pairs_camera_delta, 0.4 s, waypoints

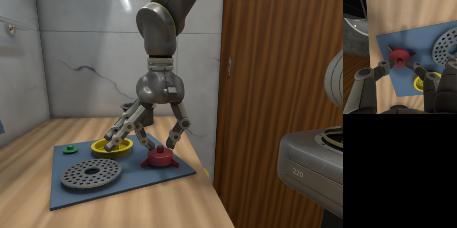R -27 68 550, -1 96 28, -97 5 -23, 27, tips 0 -26 176, 30 123 159, 0 24 178, -30 125 157. Base. Camera 262, 0 -97 -23

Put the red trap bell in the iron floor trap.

position x=+0 y=+6 z=+1 rotation rx=+0.1 ry=-0.1 rz=+0.1 grip=+1 thumb thumb_x=+0 thumb_y=+0 thumb_z=+0 index index_x=+0 index_y=+2 index_z=-2 middle middle_x=+0 middle_y=+0 middle_z=+0 ring ring_x=+0 ring_y=+0 ring_z=+0 | base forward=+0 left=+0 turn_left=+0.0
